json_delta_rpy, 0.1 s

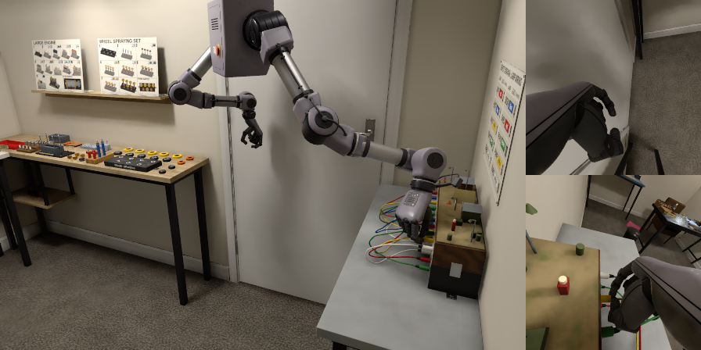R 326 -668 98, 21 -10 -97, -93 -33 -17, 0, tips 13 39 108, 21 53 111, 5 45 63, -12 43 56, -28 40 51. L 89 280 137, -48 3 -88, -88 2 48, 11, tips 15 -28 108, 22 -64 110, 5 -44 74, -11 -40 66, -27 -38 59. Base. Camera -349 -1406 646, 27 90 -35, 95 -30 -3

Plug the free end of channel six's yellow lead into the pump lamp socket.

{"right": {"position": {"x": -5.7, "y": 5.1, "z": 11.1}, "rotation": {"roll": 0.0, "pitch": 0.0, "yaw": 0.9}}}
